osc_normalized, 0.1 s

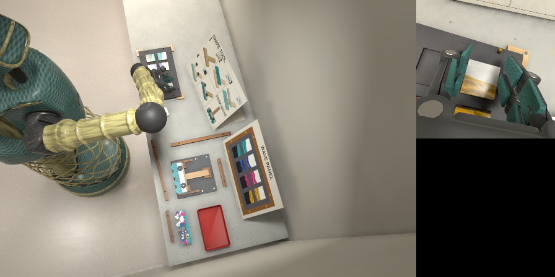R 654 59 48, 62 -1 -78, -2 -100 0, 49. Base. Camera 552 -790 1601, 14 30 -94, 97 -24 7

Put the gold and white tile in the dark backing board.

[0.002, -0.001, -0.002, -0.003, -0.006, 0.000, -0.05, 0.000, 0.000, 0.000]
